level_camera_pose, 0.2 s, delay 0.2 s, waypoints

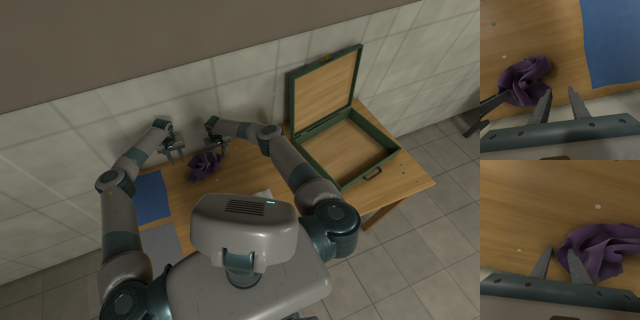R -157 1154 769, 0 100 0, -90 0 -44, 40. L -361 1076 695, 0 100 0, -96 0 -28, 40. Base. Camera 1168, -3 84 54, 100 4 0
R461788442500600500410500456040 L410769424500600500404500472040 B500500500

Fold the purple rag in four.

R459789441500600500410500456030 B500499500
